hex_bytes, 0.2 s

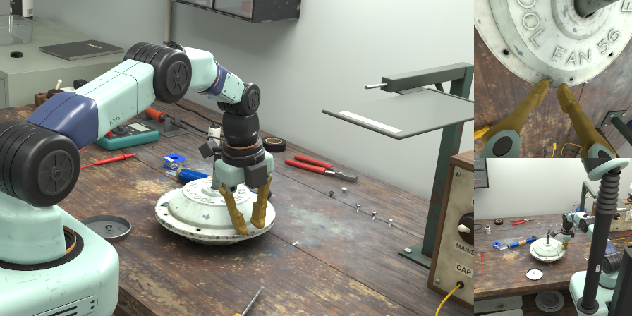R 58 533 1122, 15 98 9, 84 -18 51, 16. Camera 599, 2 35 94, 100 -7 0

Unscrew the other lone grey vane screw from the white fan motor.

7E1852812800800802D70
